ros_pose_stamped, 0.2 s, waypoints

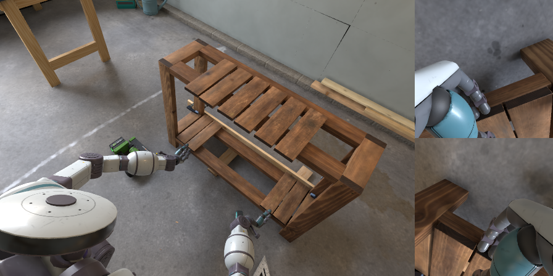R 993 -358 179, 98 -20 2, -1 -13 -99, 30, tips 21 32 153, 30 83 154, 6 83 154. L 989 336 180, 98 21 -2, 0 7 100, 32, tips 21 -32 153, 30 -83 155, 6 -86 155. Base. Camera 337 -342 1585, 47 36 -80, 67 -74 6
right_pose: {position: {x: 0.9927, y: -0.3584, z: 0.1792}, orientation: {x: -0.477, y: 0.513, z: -0.580, w: 0.416}}
right_gripper: {position: 0.0304}
right_thumb: {thumb_x: 0.0211, thumb_y: 0.0323, thumb_z: 0.1531}
right_index: {index_x: 0.0302, index_y: 0.0831, index_z: 0.1543}
right_middle: {middle_x: 0.0058, middle_y: 0.0831, middle_z: 0.1540}
left_pose: {position: {x: 0.9887, y: 0.3362, z: 0.1800}, orientation: {x: 0.430, y: 0.569, z: 0.530, w: 0.459}}
left_gripper: {position: 0.0317}
left_thumb: {thumb_x: 0.0212, thumb_y: -0.0323, thumb_z: 0.1531}
left_index: {index_x: 0.0298, index_y: -0.0831, index_z: 0.1545}
left_middle: {middle_x: 0.0056, middle_y: -0.0857, middle_z: 0.1554}
base: {forward: 0.0000, left: 0.0000, turn_left: 0.000}

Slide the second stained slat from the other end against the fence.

right_pose: {position: {x: 0.9901, y: -0.3583, z: 0.1794}, orientation: {x: -0.475, y: 0.513, z: -0.581, w: 0.416}}
right_gripper: {position: 0.0309}
right_thumb: {thumb_x: 0.0210, thumb_y: 0.0324, thumb_z: 0.1531}
right_middle: {middle_x: 0.0057, middle_y: 0.0841, middle_z: 0.1548}
left_pose: {position: {x: 0.9873, y: 0.3362, z: 0.1801}, orientation: {x: 0.428, y: 0.568, z: 0.533, w: 0.458}}
left_gripper: {position: 0.0364}
left_thumb: {thumb_x: 0.0211, thumb_y: -0.0324, thumb_z: 0.1531}
left_index: {index_x: 0.0297, index_y: -0.0837, index_z: 0.1546}
left_middle: {middle_x: 0.0053, middle_y: -0.0946, middle_z: 0.1584}
base: {forward: 0.0001, left: 0.0000, turn_left: 0.000}
